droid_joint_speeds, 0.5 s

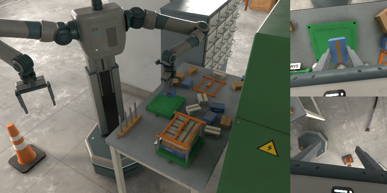R joints -7 111 -6 131 -82 66 -140, 382 -465 283, 0 0 -100, 0 -100 0, 128. L joints 61 65 -86 137 -116 84 -72, 385 303 111, 0 0 -100, -57 82 0, 55. Torso joints 808. Base. Camera 1507 -358 1070, -73 32 -61, 43 90 -4

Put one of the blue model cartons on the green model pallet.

[0.00, 0.00, 0.00, 0.00, 0.00, 0.00, 0.00, 0.00, -0.10, -0.11, -0.06, -0.02, -0.15, -0.01, 0.04, 0.67, 0.000, 0.000, 0.000, 0.000]
